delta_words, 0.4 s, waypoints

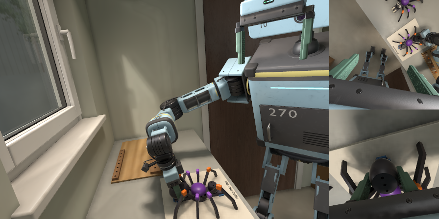R -1 475 547, 23 97 3, -10 0 100, 55. L 234 18 406, 0 100 0, -74 0 68, 110. Base. Camera 1290, -3 27 96, 99 12 0

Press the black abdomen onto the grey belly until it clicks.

R right 2 down 13 close 10 L right 0
